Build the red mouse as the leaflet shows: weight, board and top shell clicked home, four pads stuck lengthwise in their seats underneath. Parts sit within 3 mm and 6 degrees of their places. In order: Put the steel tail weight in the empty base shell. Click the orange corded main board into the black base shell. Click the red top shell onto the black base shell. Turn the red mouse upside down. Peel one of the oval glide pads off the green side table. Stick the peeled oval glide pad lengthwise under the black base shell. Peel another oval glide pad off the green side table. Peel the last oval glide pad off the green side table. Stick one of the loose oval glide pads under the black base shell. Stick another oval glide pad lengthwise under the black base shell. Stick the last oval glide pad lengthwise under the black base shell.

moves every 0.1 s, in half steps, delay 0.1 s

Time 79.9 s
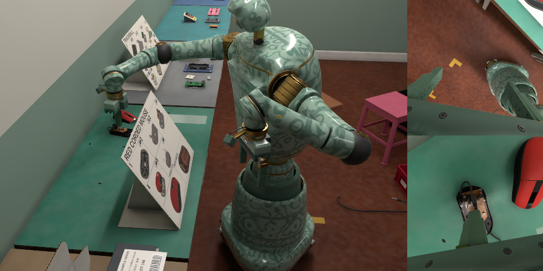C532 R412708614499600500533500594000e456652673 L535673483500600500467500594110e602646477

hold
R500494500500500500540
R498488502498500500540
R487492507494500501540
R474502513492500501513
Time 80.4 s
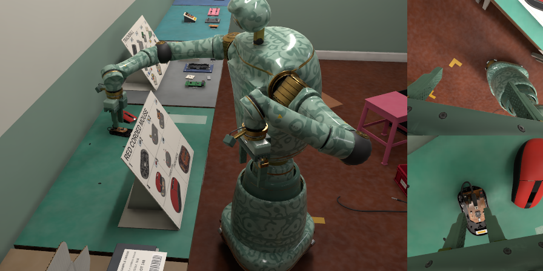C532 R411707614499600499533501594040e456651673 L535673483500600500467500594110e602646477

R470516515492500501500
R474524513494500501500
R487524509
R498518502
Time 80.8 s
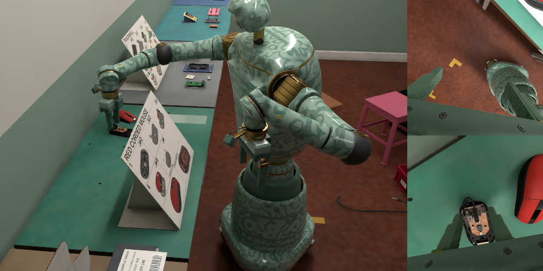C532 R405711617499600494533506594044e457653673 L535673483500600500467500594110e602646477

R502510500500500502500
R502502500500500502482
hold
hold
